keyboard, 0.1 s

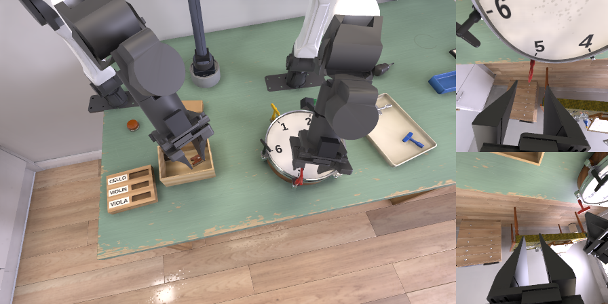R -81 405 181, 42 75 -51, 79 -1 62, 26. L 155 482 193, -10 84 -53, 98 1 -18, 50. Camera 612, -4 90 44, 100 4 0

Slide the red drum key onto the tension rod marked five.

L> d16 r15 w7 k2 q2
